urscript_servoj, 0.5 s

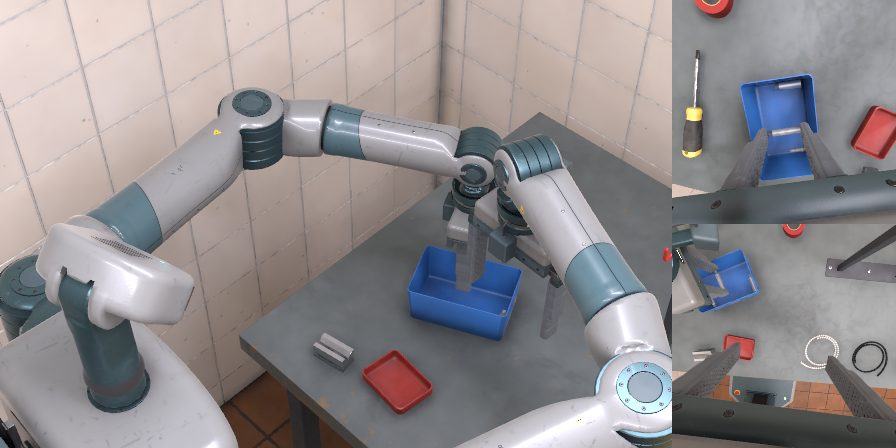R joints 102 25 -87 95 -79 98 -110, 610 -89 274, 0 0 -100, 0 -100 0, 128. L joints 88 18 -93 73 89 -86 -7, 716 89 101, 0 0 -100, -88 -48 0, 49. Torso joints 705. Camera -198 -722 1505, 43 54 -73, 76 -65 -3
servoj([1.7789, 0.4389, -1.5108, 1.6494, -1.3727, 1.7023, -1.9124]) # right
rq_move(0) # right
servoj([1.5428, 0.3193, -1.6249, 1.2677, 1.5573, -1.4969, -0.1220]) # left
rq_move(157) # left
set_torso([0.705])

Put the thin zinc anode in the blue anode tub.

servoj([1.4564, 0.3020, -1.6622, 1.2217, 1.5027, -1.4104, -0.1414]) # left
rq_move(173) # left
